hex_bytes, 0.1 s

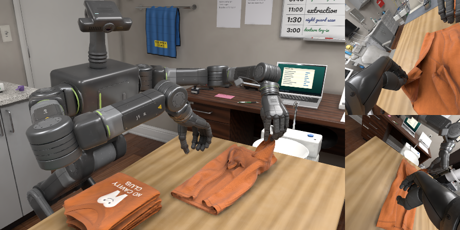R 48 422 867, 0 100 0, 67 0 75, 23, tips 16 30 123, 21 67 125, 4 69 125, -13 70 122, -27 72 109. L 309 425 945, 0 100 -8, 0 8 100, 0, tips 13 -41 123, 22 -48 125, 2 -48 125, -12 -47 122, -28 -49 109. Base. Camera 543, -1 34 94, 100 2 0

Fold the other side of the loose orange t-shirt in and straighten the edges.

7DE89080E7FC8208ADBF47EB77882780084081580081A8158008008008008008007C87DB7F17EF807800FFF800800800800800800800800800800800800800800800800800800
